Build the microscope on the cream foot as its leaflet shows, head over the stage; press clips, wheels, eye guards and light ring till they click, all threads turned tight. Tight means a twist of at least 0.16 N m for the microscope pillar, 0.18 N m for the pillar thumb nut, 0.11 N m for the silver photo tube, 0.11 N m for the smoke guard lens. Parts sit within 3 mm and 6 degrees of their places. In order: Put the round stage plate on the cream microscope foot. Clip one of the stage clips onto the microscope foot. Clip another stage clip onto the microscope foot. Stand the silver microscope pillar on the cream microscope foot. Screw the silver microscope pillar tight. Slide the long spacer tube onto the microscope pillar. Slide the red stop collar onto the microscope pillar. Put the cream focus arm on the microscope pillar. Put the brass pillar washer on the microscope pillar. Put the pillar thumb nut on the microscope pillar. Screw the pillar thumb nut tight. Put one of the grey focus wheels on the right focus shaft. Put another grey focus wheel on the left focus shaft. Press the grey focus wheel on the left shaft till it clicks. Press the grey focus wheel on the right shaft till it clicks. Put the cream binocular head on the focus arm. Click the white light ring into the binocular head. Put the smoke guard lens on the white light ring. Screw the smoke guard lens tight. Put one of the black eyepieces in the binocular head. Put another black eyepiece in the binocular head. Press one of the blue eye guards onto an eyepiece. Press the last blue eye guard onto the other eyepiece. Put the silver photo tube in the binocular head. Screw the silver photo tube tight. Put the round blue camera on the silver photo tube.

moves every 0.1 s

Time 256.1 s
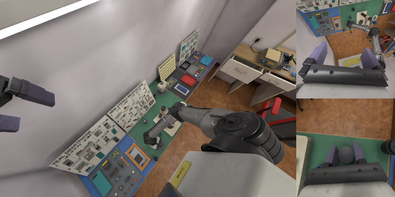C563 R531737256564570468455500410040e552650303 L433558271527596505583474550094e396544197

R499468505504503501500
R498453508507505501500
R496442512513509503500e516476536
R494437515519513504500
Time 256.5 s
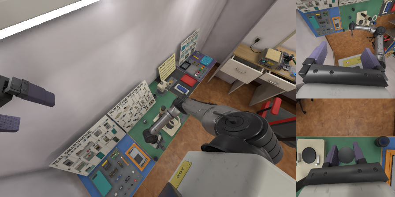C563 R530717259558577473447510416040e558643314 L433558271527596505583474550094e396544197

R493437518525516504500
R493440520530519503500
R493447521534521501500
R493454522537523498500e486487513
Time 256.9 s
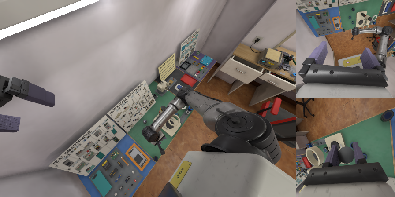C563 R527696267551586490429535439040e562635324 L433558272527596505583474550094e396544197

R494463522538524495500e468481515
R494470523537524492500e455474517
R495476524536525489500e450471514
R496482524535526486500e450470511
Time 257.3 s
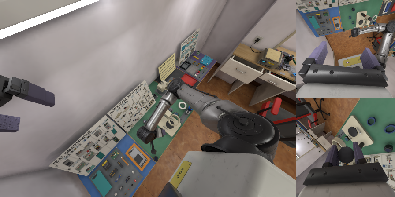C563 R525681277563576516423564500040e547625331 L433558272527596505583474550094e396544197

R498490525532524484500e453469507
R499499527528522483500e457470504
R501514531521517486500e467476501
R504528534513511491500e485491499
